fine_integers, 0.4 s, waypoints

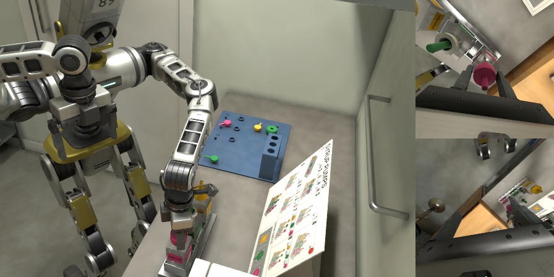R 364 -175 404, 0 0 -100, 0 100 0, 110. L 525 -48 141, 0 0 -100, 86 -50 0, 52. Base. Camera 1006 -431 920, -58 55 -60, 67 74 5
36368,-17523,40411,1,31412,-2,11000,52493,-4820,14094,-27234,-15621,21,5195,0,0,0

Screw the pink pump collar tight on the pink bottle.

36366,-17526,40409,1,31413,0,11000,52492,-4812,14095,-30542,-7258,3,3795,-3,-2,-1
